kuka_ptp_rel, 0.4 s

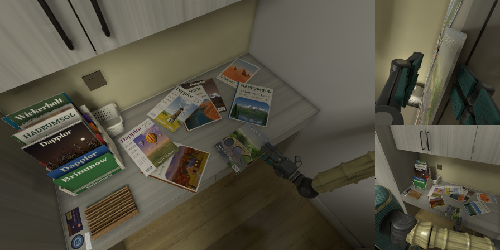R joints 68 69 44 112 107 -73 56, 585 -411 11, 98 18 0, 1 0 -100, 52. Torso joints 724. Base. Camera 340 66 909, 52 -20 -83, -46 -89 -7

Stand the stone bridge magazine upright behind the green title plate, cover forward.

PTP_REL {A1 1.52, A2 1.89, A3 -1.03, A4 -2.49, A5 -4.81, A6 2.93, A7 4.97}
